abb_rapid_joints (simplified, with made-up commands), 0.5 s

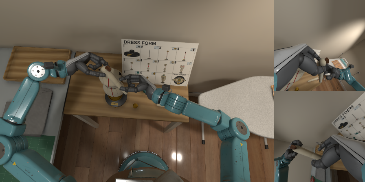R joints 72 20 -65 107 48 -35 139, 476 145 424, -14 98 11, 88 17 -45, 24, tips 16 19 124, 15 74 125, 6 43 74. L joints 100 66 -81 89 152 -55 30, 499 211 488, -32 -92 -21, -94 29 17, 10, tips 15 -29 124, 15 -65 125, 7 -45 63. Torso joints 349. Base. Camera 217 65 1095, 33 3 -95, 7 -100 -1
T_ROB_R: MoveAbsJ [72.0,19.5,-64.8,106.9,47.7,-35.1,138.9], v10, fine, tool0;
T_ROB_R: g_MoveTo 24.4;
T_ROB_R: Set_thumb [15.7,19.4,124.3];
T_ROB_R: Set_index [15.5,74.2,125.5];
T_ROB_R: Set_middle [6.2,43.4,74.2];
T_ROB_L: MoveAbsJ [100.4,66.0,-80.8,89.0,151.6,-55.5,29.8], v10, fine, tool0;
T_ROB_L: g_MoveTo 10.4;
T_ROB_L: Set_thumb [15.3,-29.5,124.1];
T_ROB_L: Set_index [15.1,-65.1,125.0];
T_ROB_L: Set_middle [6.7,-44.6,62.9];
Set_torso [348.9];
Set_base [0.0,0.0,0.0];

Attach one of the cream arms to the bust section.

T_ROB_R: MoveAbsJ [81.6,38.9,-70.6,111.8,74.3,-30.7,115.5], v200, fine, tool0;
T_ROB_R: g_MoveTo 24.5;
T_ROB_R: Set_thumb [15.9,20.2,124.3];
T_ROB_R: Set_index [15.4,73.2,125.5];
T_ROB_R: Set_middle [6.0,43.9,74.0];
T_ROB_L: MoveAbsJ [102.2,68.1,-81.2,86.1,148.1,-61.1,27.8], v80, fine, tool0;
T_ROB_L: g_MoveTo 0.0;
T_ROB_L: Set_thumb [17.2,-48.7,117.6];
T_ROB_L: Set_index [18.3,-45.8,118.3];
Set_torso [350.0];
